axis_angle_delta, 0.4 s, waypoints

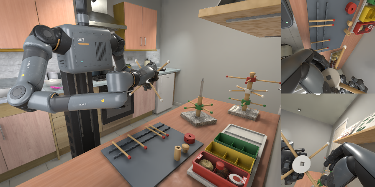R 466 83 328, -20 77 -60, 36 63 69, 22, tips 17 27 123, 25 66 125, 6 65 124, -13 41 66. L 394 164 307, 48 -82 31, -6 32 95, 45, tips 19 -11 124, 26 -73 124, 6 -73 125, -14 -43 56. Base. Camera 872 -457 474, -62 72 -30, 76 65 0

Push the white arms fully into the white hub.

right position: -2.0 -8.4 3.0; rotation: -0.76 -0.32 0.57 10.0; gripper: 2.2; thumb: 0.0 -0.1 0.0; index: 0.0 -0.1 0.0; middle: 0.0 0.0 0.0; ring: 0.0 0.0 0.0
left position: -1.4 -9.1 -2.0; rotation: 0.19 0.97 -0.16 11.1; gripper: 3.1; thumb: 0.3 -4.5 -1.3; index: -0.1 2.0 -0.6; middle: -0.1 1.9 -0.7; ring: 0.0 0.0 0.0
base: 0.0 0.0 0.0
